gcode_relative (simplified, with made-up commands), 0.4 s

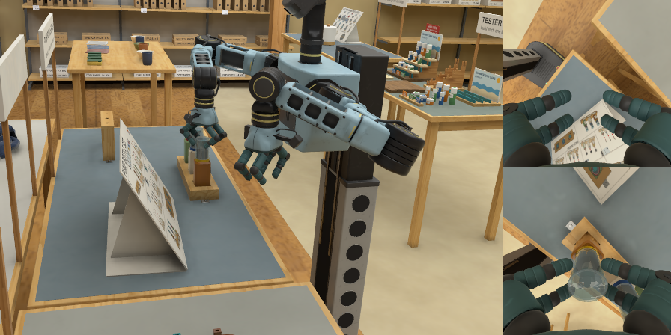R 333 -123 153, 1 0 -100, 71 -70 0, 31, tips 19 -24 108, 19 24 108, -19 24 108, -19 -24 108. L 294 403 251, 0 1 -100, 75 66 0, 36, tips 19 26 110, 19 -26 110, -19 -26 110, -19 26 110. Base. Camera 631 1526 728, -25 -90 -35, -97 25 5

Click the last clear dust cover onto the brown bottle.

T1 G91 G1 X0.8 Y-0.2 Z8.7 A0.0 B0.0 C0.0 S35.2
T1 M100 (thumb) 0.0 1.0 0.1
T1 M100 (middle) 0.0 -1.0 -0.1
